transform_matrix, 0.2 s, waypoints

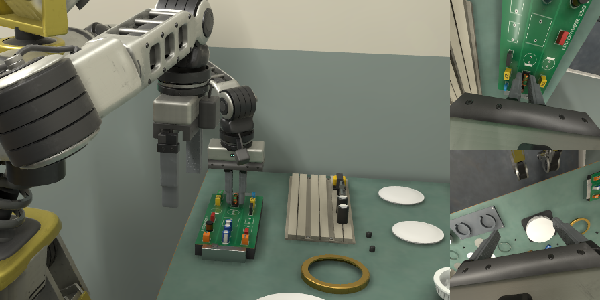R 313 -137 1070, 0 0 -100, 0 100 0, 110. L 299 346 842, -1 10 -99, -100 -8 0, 14. Base. Camera 527 -961 1411, -18 93 -33, 98 20 2
right matrix: -1.000 0.000 0.000 0.313 0.000 1.000 -0.001 -0.137 0.000 -0.001 -1.000 1.070; gripper: 0.110
left matrix: 0.079 -0.997 -0.009 0.299 -0.991 -0.080 0.104 0.346 -0.105 0.001 -0.994 0.842; gripper: 0.014
base: 0.000 0.000 0.000

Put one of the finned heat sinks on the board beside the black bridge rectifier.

right matrix: -1.000 0.000 0.000 0.313 0.000 1.000 0.000 -0.137 0.000 0.000 -1.000 1.070
left matrix: 0.079 -0.997 -0.010 0.299 -0.991 -0.080 0.104 0.346 -0.104 0.001 -0.995 0.845; gripper: 0.022
